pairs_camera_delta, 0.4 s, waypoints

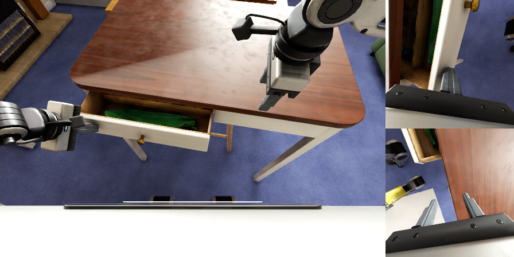R 158 -79 382, 3 34 94, 18 -93 33, 60. L -290 -1 511, 22 4 98, -16 99 -1, 0. Base. Head 0 62. Camera 1191, 0 -47 -88

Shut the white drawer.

R: position x=+0 y=+0 z=+0 | L: position x=+7 y=-33 z=+23 rotation rx=+5.4 ry=-0.7 rz=-0.7 | base forward=+0 left=+0 turn_left=+0.0 | head pan=+0.0 tilt=-0.1
